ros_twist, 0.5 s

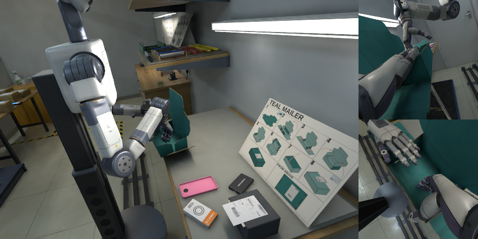R 280 -51 988, -55 -2 -84, 70 53 -47, 79, tips 15 0 125, 21 94 125, 4 93 125, -13 92 121, -27 93 108. L 282 106 923, 1 -63 -77, -30 74 -61, 30, tips 57 -104 73, 27 -143 97, 4 -154 102, -18 -146 96, -42 -121 87. Base. Camera 223 -959 1540, 18 87 -45, 96 -26 -11

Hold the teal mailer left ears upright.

right_twist: {linear: {x: 0.037, y: -0.131, z: 0.101}, angular: {x: 0.78, y: -0.08, z: 0.59}}
right_gripper: {position: 0.054}
right_thumb: {thumb_x: 0.000, thumb_y: 0.002, thumb_z: 0.000}
right_index: {index_x: 0.000, index_y: -0.012, index_z: 0.000}
right_middle: {middle_x: 0.000, middle_y: -0.011, middle_z: 0.000}
right_ring: {ring_x: 0.000, ring_y: -0.003, ring_z: 0.000}
right_little: {little_x: 0.000, little_y: -0.009, little_z: -0.002}
left_twist: {linear: {x: 0.001, y: 0.000, z: 0.001}, angular: {x: 0.00, y: 0.00, z: 0.01}}
left_gripper: {position: 0.031}
left_thumb: {thumb_x: 0.000, thumb_y: 0.002, thumb_z: 0.002}
left_index: {index_x: 0.000, index_y: 0.000, index_z: 0.000}
left_middle: {middle_x: 0.000, middle_y: 0.000, middle_z: 0.000}
left_ring: {ring_x: 0.000, ring_y: 0.000, ring_z: 0.000}
left_little: {little_x: 0.005, little_y: -0.002, little_z: -0.004}
cmd_vel: {linear: {x: 0.000, y: 0.000}, angular: {z: 0.000}}
